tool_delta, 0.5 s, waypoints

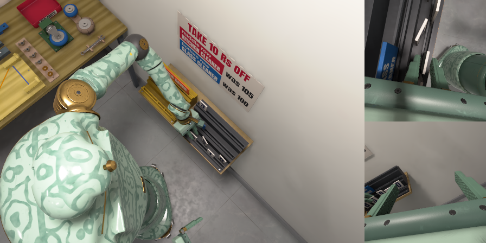R 95 1152 -70, 80 29 52, 49 18 -85, 110. L 55 1296 347, 31 90 -32, -72 0 -70, 21. Base. Camera 1373, 0 95 30, 100 0 0

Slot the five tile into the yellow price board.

R500500500 L500499500500500500479 B500500500
